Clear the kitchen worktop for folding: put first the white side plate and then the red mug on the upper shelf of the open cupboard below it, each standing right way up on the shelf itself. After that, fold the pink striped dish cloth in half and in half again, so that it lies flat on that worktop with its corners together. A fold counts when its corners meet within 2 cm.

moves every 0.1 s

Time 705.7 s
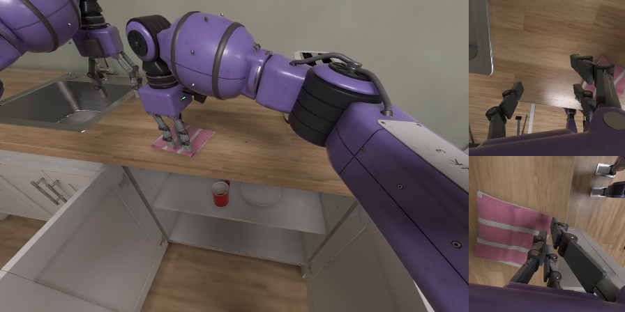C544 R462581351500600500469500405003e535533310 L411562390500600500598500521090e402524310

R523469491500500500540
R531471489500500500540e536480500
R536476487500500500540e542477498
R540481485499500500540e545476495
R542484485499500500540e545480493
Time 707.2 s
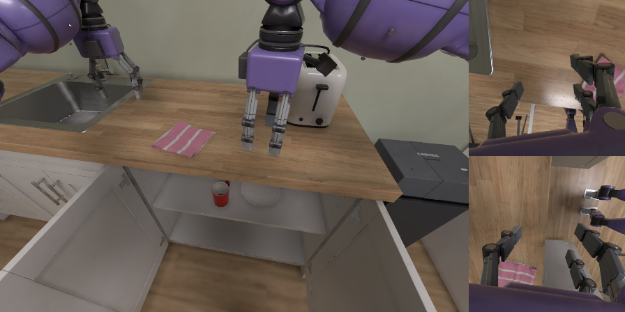C544 R517560332500600501469501405090e592516296 L411563390500600500598500521090e402525310

hold
hold
hold
hold
hold
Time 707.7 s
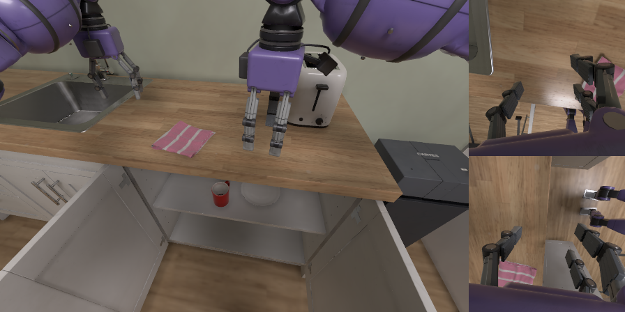C544 R518560332500600500469500405090e592516296 L411563390500600500598500521090e402525310

hold
hold
hold
hold
hold
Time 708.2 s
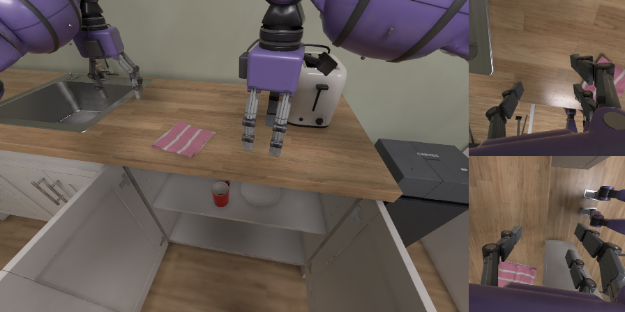C544 R517560332500600500469500405090e592516296 L411563390500600500598500521090e402525310

done
